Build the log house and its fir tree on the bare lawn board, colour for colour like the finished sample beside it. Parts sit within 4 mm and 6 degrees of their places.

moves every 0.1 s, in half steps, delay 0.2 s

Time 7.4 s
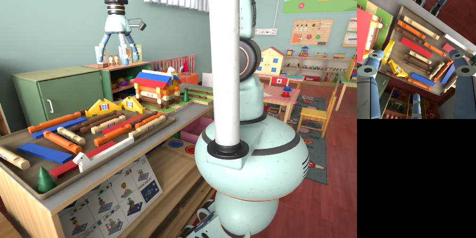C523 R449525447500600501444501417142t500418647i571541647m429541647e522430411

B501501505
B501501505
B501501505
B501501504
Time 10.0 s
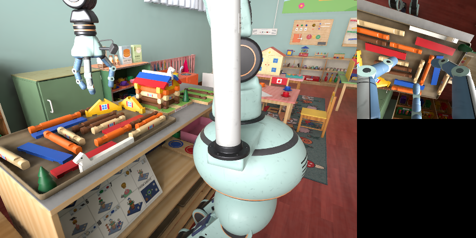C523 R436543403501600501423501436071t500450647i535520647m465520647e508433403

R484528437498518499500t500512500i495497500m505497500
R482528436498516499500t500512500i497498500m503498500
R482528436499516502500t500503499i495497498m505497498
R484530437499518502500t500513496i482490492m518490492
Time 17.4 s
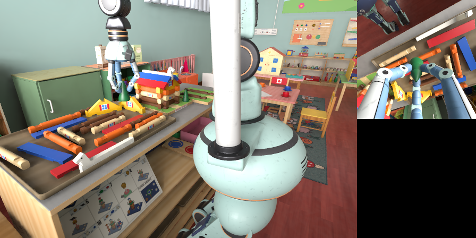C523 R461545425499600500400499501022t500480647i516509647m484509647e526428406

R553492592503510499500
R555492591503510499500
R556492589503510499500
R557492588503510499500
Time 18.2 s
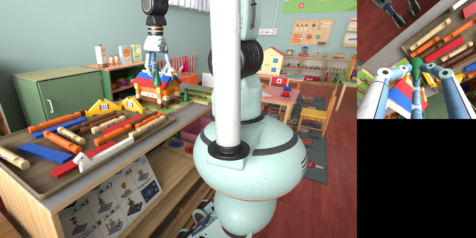C523 R485541462499600501401499516022t500480647i516509647m484509647e531427408

R566492583503510499500
R568492584503510499500
R567492586503510499500
R567492586503512499500
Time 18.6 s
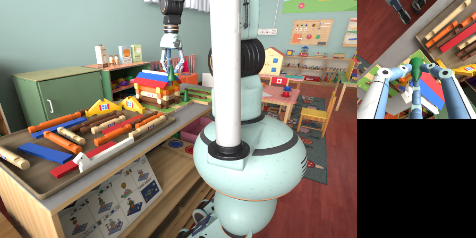C523 R500539480499600502403498524022t500480647i516509647m484509647e530428413

R565492585501512498500
R567492586500510500500
R568494584502510501500
R566494583503510499500
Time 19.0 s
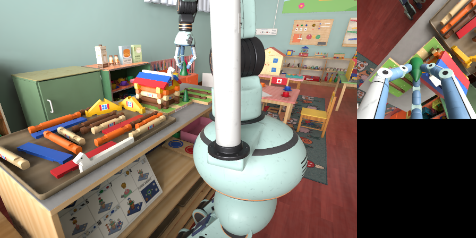C523 R515537499498600501405498532022t500480647i516509647m484509647e530431424

R566492583503510499500
R568492584501510498500
R567492582501510498500
R566492583503512499500
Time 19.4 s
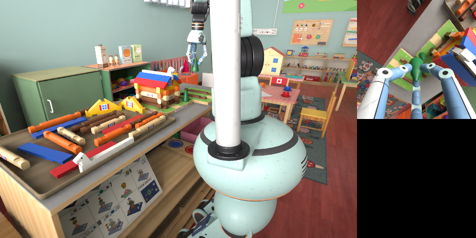C523 R530535517498600502408498539022t500480647i516509647m484509647e533435437

R567492582502512501500
R569494583502510501500
R568496584503510499500
R566506583501510498500
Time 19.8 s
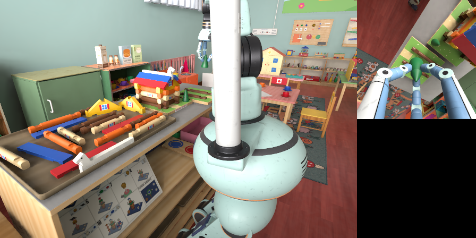C523 R545534536498600502411497546022t500480647i516509647m484509647e539443452

R566518581500508500500
R562536574502508501500
R556554569503506499500
R545572556503504499500
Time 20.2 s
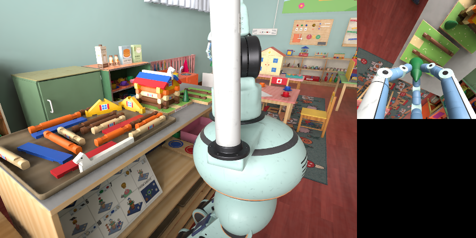C523 R560538553498600502415497552022t500480647i516509647m484509647e547457468

R534580543503504499500
R517552523
hold
hold
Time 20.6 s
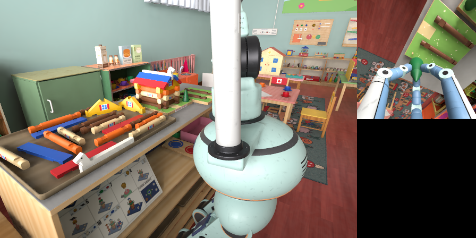C523 R567552563498600503416497555022t500480647i516509647m484509647e552471477

hold
R505544507
R510586515
R509586512
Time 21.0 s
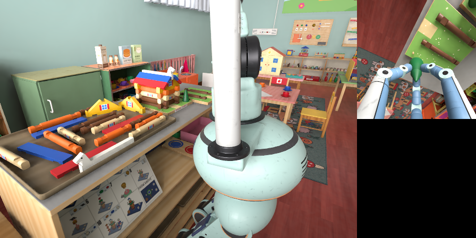C523 R568556563499600504416497554022t500480647i516509647m484509647e552472478

R504566505
R500544500
R498528499
R500516500
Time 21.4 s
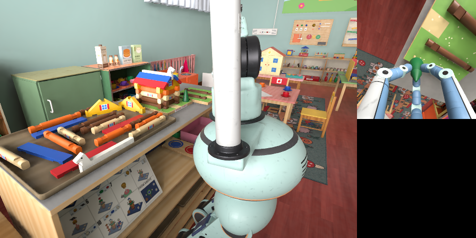C523 R569571565498600503416497554022t500480647i516509647m484509647e553480482

R500508500
R500504500
hold
hold
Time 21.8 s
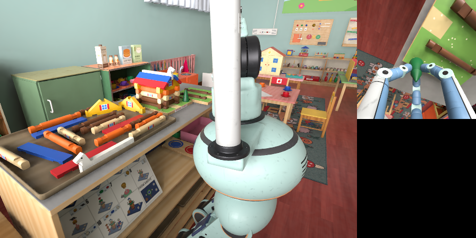C523 R569574565498600504416497554022t500480647i516509647m484509647e553481482

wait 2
R504506500492500498500
R508510502484500496500
R505512503488500496500
R502512501
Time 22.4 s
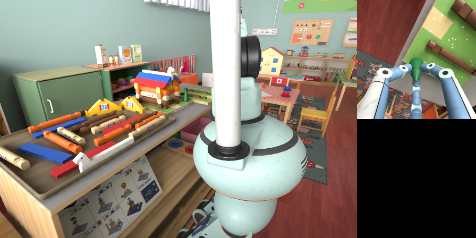C523 R569575564500600499416500554022t500480647i516509647m484509647e554486485

R498510499
R501512498
R500512500
R500512500
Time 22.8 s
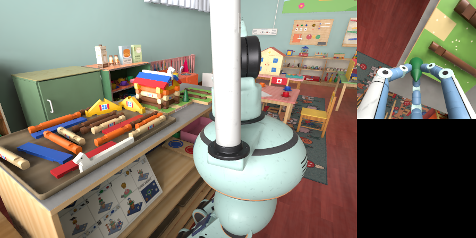C523 R570577565501600496416503554022t500480647i516509647m484509647e554488485

R500510500
R500510500
R500510500
R500510500
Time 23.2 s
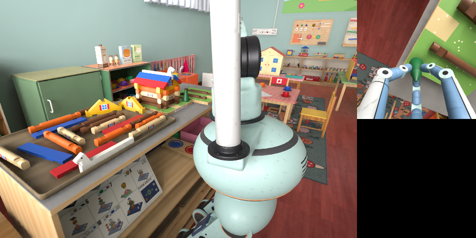C523 R570580565501600496416503554022t500480647i516509647m484509647e554490486

hold
Rt500501499i498500499m501499500
Rt500502499i497499498m502499500
Rt500503498i496499497m503499500
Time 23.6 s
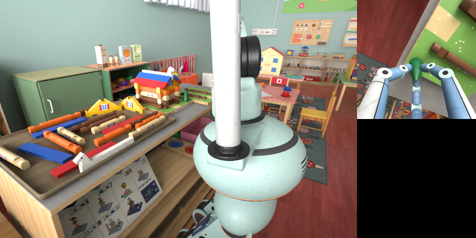C523 R570581564501600496416503554023t500479647i517509647m483509647e554490486

Ri496499498
Rt500501500i498500500m501499500
Rt500499501i501500501m499500500
Rt500496500i503501500m497501499
Rt500495500i504502500m496502499
Rt500491500i509505500m492505499
Rt500495500i506504500m494504500
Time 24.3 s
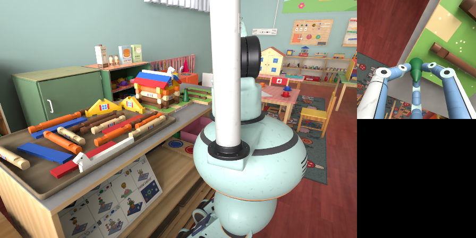C523 R570581565501600496416503554031t500475647i520511647m480511647e554490486

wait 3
Ri499500500
hold
R500496500
R499484502
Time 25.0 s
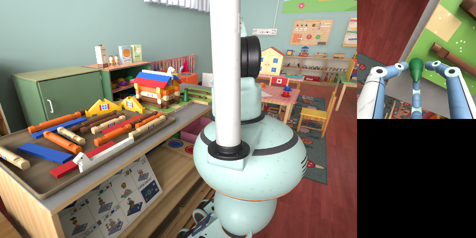C523 R570581565501600496416503554041t500471647i525514647m475514647e554490486

R499468502
R496442495
R489422487
R474416472
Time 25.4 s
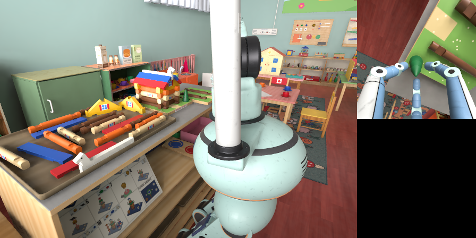C523 R569571564501600496416503554041t500471647i524514647m475514647e553486485

R458420455
R446430439
R439444428
R434460421
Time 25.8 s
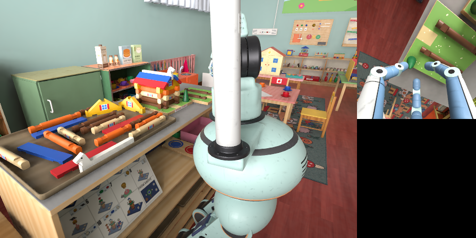C523 R561556555501600497416503554041t500471647i524514647m475514647e548467475

R433472418
R432478416
R430482415
R430484415
